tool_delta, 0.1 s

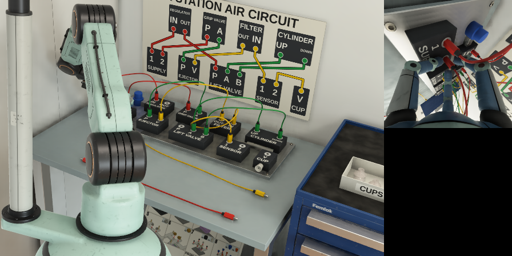R -179 868 1687, 63 72 30, 63 -69 35, 27, tips 0 -20 145, 19 11 147, -19 11 147. Base. Camera 934, 3 49 87, 100 -6 0

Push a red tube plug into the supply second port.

R501498481500500500506t500491503i500500500m500500500 B500500500
